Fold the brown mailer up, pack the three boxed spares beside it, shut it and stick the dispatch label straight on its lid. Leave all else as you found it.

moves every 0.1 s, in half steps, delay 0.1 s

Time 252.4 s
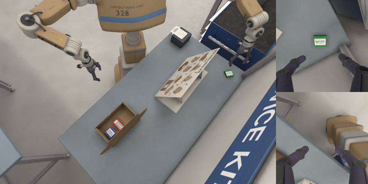C569 R432729373518598500501500600066t500458646i500541647e374634388 L670729391506594466598500519082t500550646i500451646e630641453

L495534491500502500500i500506500
L493570481i500504500
L493590477500504500500t500497500i500505500
L495588481t500499500i500500501
L493568491i500505500
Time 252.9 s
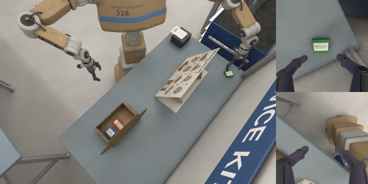C569 R432729373518598500501500600066t500458646i500541647e374634388 L669747386505594467599501517071t500544646i500457647e626652441

L494546499498500498500t500496500i500505500
L498524502t500495500
L498512502t500495500i500505500
L496504499t500495500i500505500
Lt500495500i500505500
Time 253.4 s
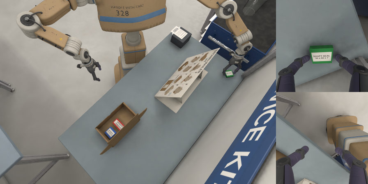C569 R432729373518598500501500600066t500458646i500541647e374634388 L669755386505594466599500517059t500539646i500463647e622660438

Lt500495500i500505500
L497496504t500495500i500505500
Lt500495500i500505500
Lt500498500i500503500
Lt500495499i500509498
L496494501t500491498i500515497
L498484502t500490498i500516496
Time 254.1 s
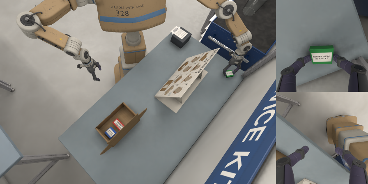C569 R432729373518598500501500600066t500458646i500541647e374634388 L669755386505594466599500517050t500534646i500468646e623660438

L498468502t500489498i500516497
L495442503
L495426503
L495446503
L495478503
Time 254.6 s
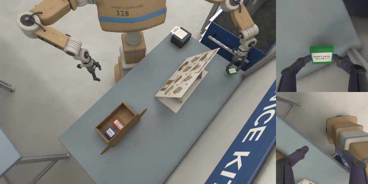C569 R432729373518598500501500600066t500458646i500541647e374634388 L669743386506594466599500517049t500533646i500468647e627649443

hold
hold
hold
hold
L495494503
L494492501
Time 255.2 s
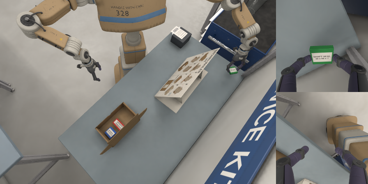C569 R432729373518598500501500600066t500458646i500541647e374634388 L669743386506594466599500517049t500533646i500468647e627649444

hold
hold
hold
L461486466
L426478428
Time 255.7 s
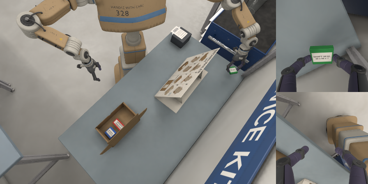C569 R432729373518598500501500600066t500458646i500541647e374634388 L668742385506594466599500517049t500533646i500468647e627648444

L409470411
L410468413
L414466414e473484437
L416464414e464480430
L414460414e459484427
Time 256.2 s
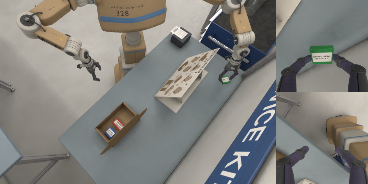C569 R432729373518598500501500600066t500458646i500541647e374634388 L643734359506594466599500517049t500533646i500468647e622643430

L414456416
L415450420
L413442420
L418438427
L418430431
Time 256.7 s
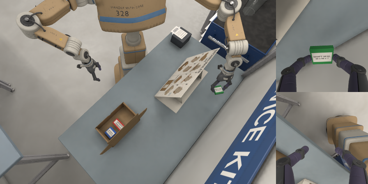C569 R432729373518598500501500600066t500458646i500541647e374634388 L623723339506594466599500516049t500533646i500468647e611639416

L420420441502504500500
L422408454502510500500
L425402474504522499500
L426396493507534497500
L431396516507540497500
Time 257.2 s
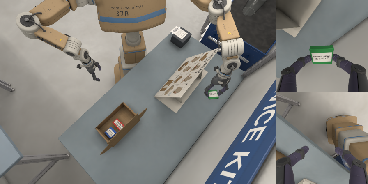C569 R432729373518598500501500600066t500458646i500541647e374634388 L603700325502595468600499505049t500533646i500468647e592629403

L433400538506540499500
L434414563508542499500e519428535
L433430579508542499500e529432545
L431450595508542501500e542446553
L429472602506544503500e546462554
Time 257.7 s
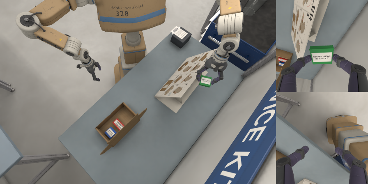C569 R432729373518598500501500600066t500458646i500541647e374634388 L582676341493596475593497464049t500533646i500468647e596607413

L429498606506544503500e547478552
L429524606506544503500e542498541
L432544599505542505500e538516526
L435560595503544507500e538532516
L442572586503544507500e534546505
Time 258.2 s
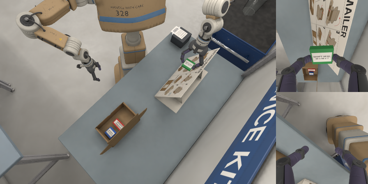C569 R432729373518598500501500600066t500458646i500541647e374634388 L564683366483597482573500431049t500533646i500468647e608607423

L445582583501544506500e527552498
L448590577499542506500e520554491
L450596573499542508500e512556486
L455600566499542508500e505560481
L460604561497542508500
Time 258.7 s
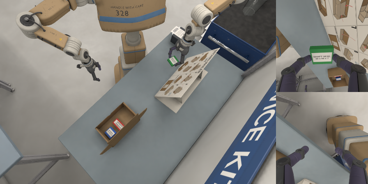C569 R432729373518598500501500600066t500458646i500541647e374634388 L551708385473596490541501409049t500533646i500468647e612621420

L461606559495542509500
L468598552495538509500
L481562533497524506500
L494520515
hold
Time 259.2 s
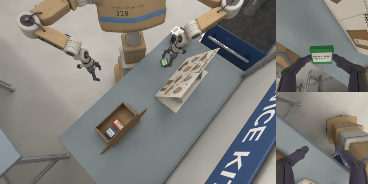C569 R432729373518598500501500600066t500458646i500541647e374634388 L544727395467594495515500401049t500533646i500468647e612635417

hold
L500498502
hold
L502500502
L504500503
hold
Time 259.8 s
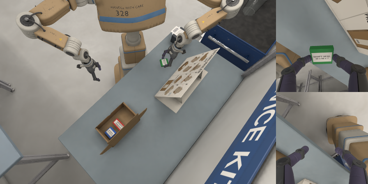C569 R432729373518598500501500600066t500458646i500541647e374634388 L544728395466594495516500401049t500533646i500468647e612636417

hold
L500498502
hold
B500499501
B502494505
B506486510
B509478516
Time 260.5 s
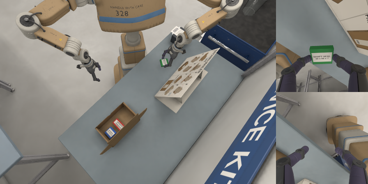C569 R431728371517598500499500600066t500458646i500541647e373634385 L543728395466594494517500401049t500533646i500468647e610636418

B511470521
B514463527
B517457531
B520451535
B522446540
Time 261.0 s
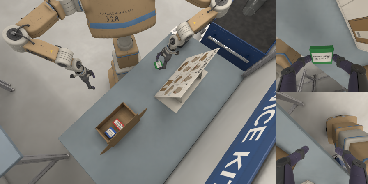C569 R422729354517598502489500599066t500458646i500541647e363634362 L530728389467594491527500404049t500533646i500468647e595636419

B524442543
B525439544
B527435547
B527434548
B527434548
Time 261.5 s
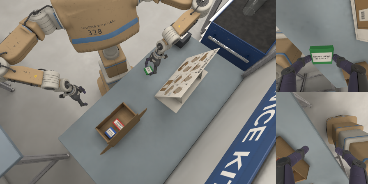C569 R412729327517598505474500597066t500458646i500541647e353634331 L514728378469594486541500409049t500533646i500468647e576636418

L501498503 B528433549
B527436548
B526437546
B525439544
B523444541
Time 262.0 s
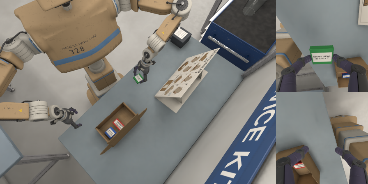C569 R405729294516598508457500590066t500458646i500541647e347634288 L497728363472594481557500418049t500533646i500468647e551636413

B522447539
B520451536
B517458531
B514464526
B511470521
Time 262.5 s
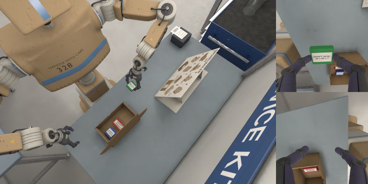C569 R405729270515598510446499584066t500458646i500541647e348634254 L486728350475594477567500426049t500533646i500468647e533636407

B508478516
B505487510
B503494505
hold
hold
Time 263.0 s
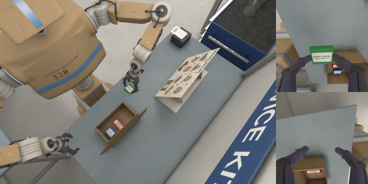C569 R405729262514598511442500582066t500458646i500541647e350634241 L484728346476594476570500429049t500533646i500468647e526636404

hold
hold
L487492459
L475484420
L469480400
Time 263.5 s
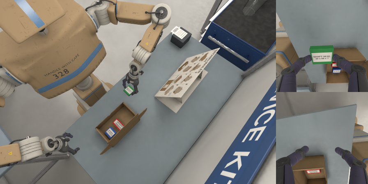C569 R405729262514598510442500582066t500458646i500541647e349634241 L481727337475594477570501429049t500533646i500468647e524635395

L471480401
L473490404
L481502405
L490518407e458514423
L500530414
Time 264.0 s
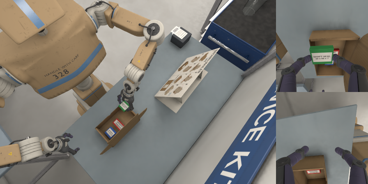C569 R405729262514598510442500582066t500458646i500541647e349634242 L475726311475594477570501429049t500533646i500468647e514636372

L504522448
L503508486
L504500504497500497500
L501498507
hold
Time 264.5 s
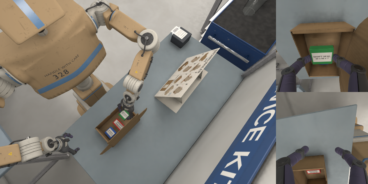C569 R405729262514598510442500582066t500458646i500541647e349634242 L476730304476594476570500428049t500533646i500468647e511638367

L501504501
L506534500
L508568500
L506586500
L504586501
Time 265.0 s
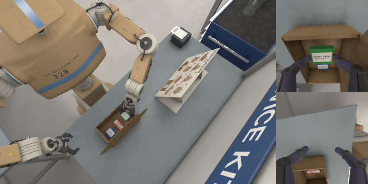C569 R405729262514598511442500582066t500458646i500541647e349634242 L477742303476594477570501428049t500533646i500468647e509647365

L503566503
L500544506
L499522504
L499514504t500492498i500512497
L500504503t500497499i500504499
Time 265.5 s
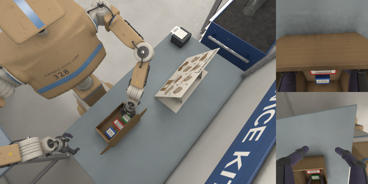C569 R405729262514598511442500582066t500458646i500541647e349634242 L477754303476594476570500428049t500533646i500468647e506655364

Lt500501500i500499500
Lt500503500i500497500
Lt500505500i500495500
Lt500507500i500493500
Lt500505500
Lt500502500i500497500
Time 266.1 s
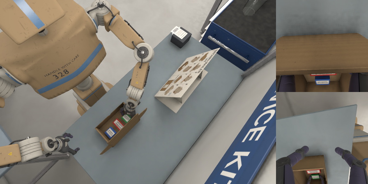C569 R405729262514598511442500582066t500458646i500541647e349634242 L477754303476594476570500428059t500538646i500463647e506655364

L500494503
L500476503
L500454503
L499432504
L499416504e514438505
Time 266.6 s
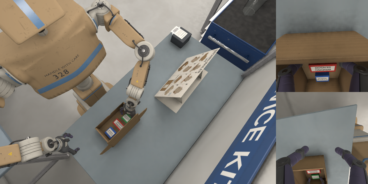C569 R405729262514598511442500582066t500458646i500541647e349634242 L477748303476594476570500429064t500541646i500460647e508650365

L496410507
L493418510
L494446509
hold
hold
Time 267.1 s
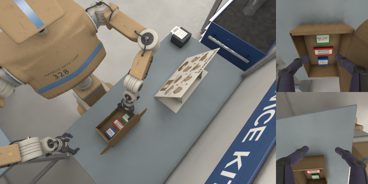C569 R405729262514598511442500582066t500458646i500541647e349634242 L476730304476594476570499429064t500541646i500460647e511638367

L500498503
hold
hold
hold
L500496503
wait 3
R541500518515492484500t500512500i500488500 L506484511500472517500t500488500i500512500
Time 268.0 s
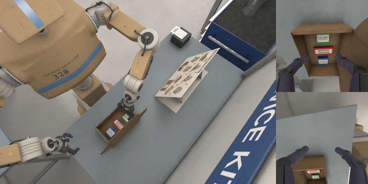C569 R405729262514598511442500582066t500458646i500541647e349634241 L476730304476594476570500428064t500541646i500460647e511638367

R582502533529486467500 L513470518502442533500
R601498540535484459500t500512500i500488500 L517466522505432541500t500488500i500512500
R602496541535484456500t500502500i500498500 L517464520508430544500t500499500i500502500
R598500540526488462500t500505499i500493498 L516466515509434545500t500495499i500507498
R594506539521492470500t500505500i500495500 L516466515512436548500t500499500i500502500
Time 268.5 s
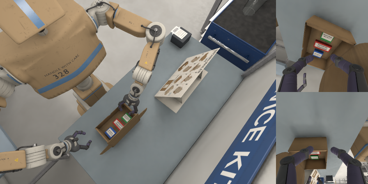C569 R427729271538584538432498573043t500470646i500530647e353644241 L480722307464586464592528473041t500529646i500471647e521644384

R561504529513496481500t500504499i500494499 L519466515515438551500t500494499i500507499
Rt500502500i500498500 L521466515516440552500t500498501i500502501e515518556
R503496503t500503499i500496499 L520468517518442554500t500497499i500504499e512518554
R499498501500500497500t500499500i500501500e503496500 L519468515519446555500t500501500i500499500
Rt500503499i500495499 L523470514520448556500t500500501i500500501
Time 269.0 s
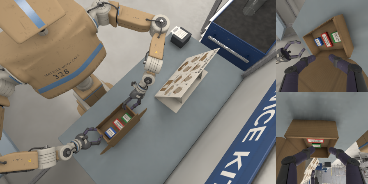C569 R438730276546577545430500571031t500476645i500523646e357648242 L485713310450572451569567529030t500524645i500477646e525649400

Rt500499501i500501501 L526472514523450559500t500500501i500499501
Rt500503499i500495499 L526474514525452561500
Rt500499501i500502501 L527472512525454563500
L526472508526458565500
L524472507529462565500
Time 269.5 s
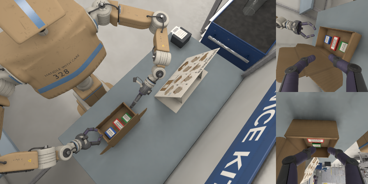C569 R438730276546576545430500571027t500477645i500521646e357648242 L491706313441555441512578561031t500524646i500476647e525654410

L525472503530466566500
L525472500532468568500
L524472495533470569500
L523472494533474569500
L523474491535478570500
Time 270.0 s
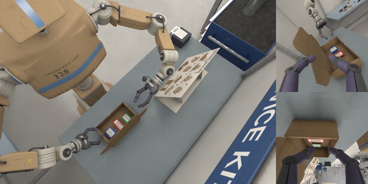C569 R438730276546576545430500571031t500476646i500523647e357648242 L499698312432532434446539574031t500524646i500476647e523662412

L521474487530482566500
L520474483520490542500
L520472480507496518500
L517472477
L515476479
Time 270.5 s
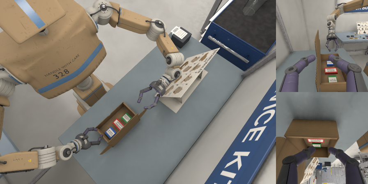C569 R438730276546577545430500571031t500476646i500523647e357648242 L505691308429517431430500572031t500524646i500476647e523662404

L510484487
hold
L496496501
hold
hold
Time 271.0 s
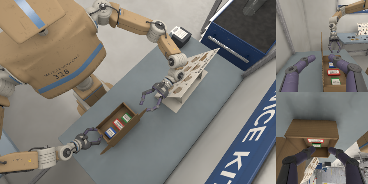C569 R438730276546576545430500571031t500476646i500523647e357648242 L507689305430517431430500572031t500524646i500476647e523661402

hold
hold
R497498500 L496498501
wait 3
R496516504500502500500 L474496478501502501500t500497499i500504499
R496532507500504500500 L454496455501504501500t500492497i500512496e491500460
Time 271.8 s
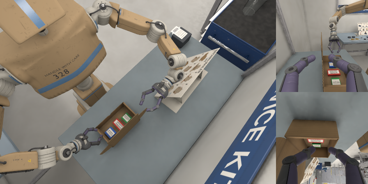C569 R438731275546576545430500571031t500476646i500523647e357649242 L507689305430517431430500572031t500524646i500476647e522661400

R496530504500504500500 L450496451t500495500i500505500
R496520501 L459496462t500491501i500508501
R497512503 L464496474t500499500i500502500
R497508503 L474498483t500492497i500512496
L486498492t500495500i500504500
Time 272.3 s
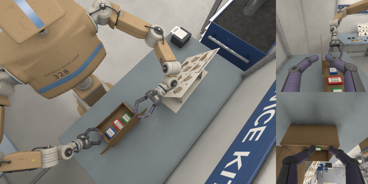C569 R438736276547576544431500573031t500476646i500524646e357651242 L496689294428518433432499573013t500515646i500485646e521663395

Lt500498502i500501502
Lt500500502i500499503
Lt500496501i500503501
Rt500499501 Li500505500
L499496501t500495500i500506500
